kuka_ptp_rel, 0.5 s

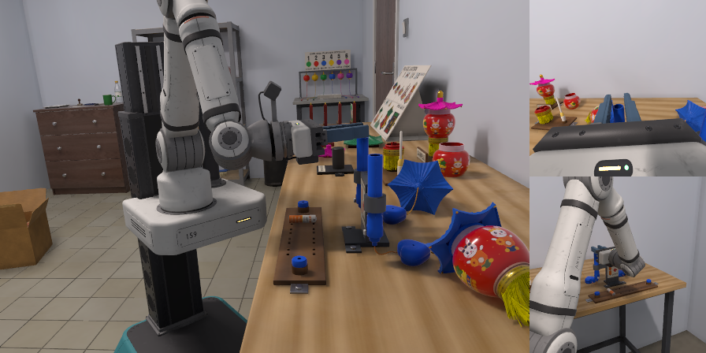R joints 10 23 124 109 81 -149, 591 117 174, 51 86 5, 86 -51 0, 22. Torso joints 327. Base. Camera 1090 -415 287, -81 53 -25, 56 82 -6

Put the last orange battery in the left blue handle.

PTP_REL {A1 2.03, A2 -9.91, A3 -0.84, A4 -16.16, A5 -15.83, A6 16.47}
GRIP(32.9)
